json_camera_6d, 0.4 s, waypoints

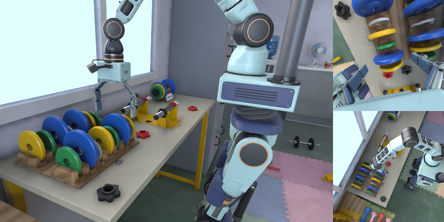R -183 9 744, -5 95 31, -92 -17 36, 138. Base. Camera 377, 5 -95 -31
{"arm": {"position": [-0.183, 0.009, 0.744], "rotation": [-0.398, 0.267, -0.877, -0.916, -0.169, 0.364], "gripper": 0.138}, "base": [0.000, 0.000, 0.000]}

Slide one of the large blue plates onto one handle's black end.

{"arm": {"position": [-0.185, 0.079, 0.767], "rotation": [-0.390, 0.268, -0.881, -0.919, -0.167, 0.357], "gripper": 0.138}, "base": [0.000, 0.000, 0.000]}
